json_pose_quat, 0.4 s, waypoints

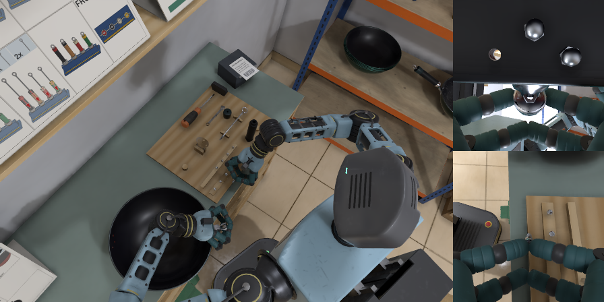R 378 -9 57, -3 55 -83, 95 27 14, 0, tips 19 -7 109, 19 8 109, -19 6 110, -19 -7 113. L 248 114 112, -43 -79 -44, 89 -46 -2, 20, tips 19 19 108, 19 -17 107, -19 -5 107, -19 5 106. Base. Camera 105 348 1090, 32 -34 -88, -60 -80 9
{"right": {"position": [0.378, -0.009, 0.057], "rotation": [0.183, -0.561, -0.775, -0.225], "gripper": 0.000, "thumb": [0.019, -0.007, 0.109], "index": [0.019, 0.008, 0.109], "middle": [-0.019, 0.006, 0.110], "ring": [-0.019, -0.007, 0.113]}, "left": {"position": [0.248, 0.114, 0.112], "rotation": [0.264, 0.724, 0.445, -0.457], "gripper": 0.020, "thumb": [0.019, 0.019, 0.108], "index": [0.019, -0.017, 0.107], "middle": [-0.019, -0.005, 0.107], "ring": [-0.019, 0.005, 0.106]}, "base": [0.000, 0.000, 0.000]}

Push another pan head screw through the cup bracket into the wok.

{"right": {"position": [0.343, 0.019, 0.064], "rotation": [0.319, -0.556, -0.673, -0.370], "thumb": [0.019, -0.004, 0.107], "index": [0.019, 0.004, 0.106], "middle": [-0.019, 0.003, 0.108], "ring": [-0.019, -0.005, 0.112]}, "left": {"rotation": [0.264, 0.724, 0.445, -0.456], "gripper": 0.006, "thumb": [0.019, 0.006, 0.100], "index": [0.019, 0.001, 0.094], "middle": [-0.019, 0.009, 0.094], "ring": [-0.019, -0.009, 0.094]}}
